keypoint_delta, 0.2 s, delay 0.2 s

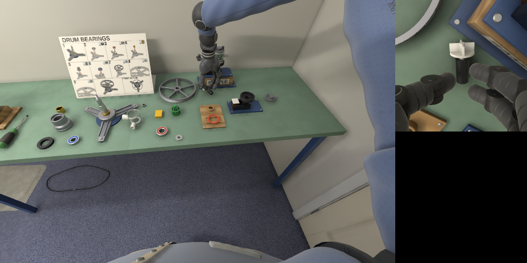R 66 555 773, 8 100 5, 78 -9 62, 16, tips 0 -18 174, 15 19 176, -15 20 176. Base. Camera 605, 0 77 64, 100 0 0

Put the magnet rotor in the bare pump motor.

R497502501499501495516496512t500493503i500505502m500505502
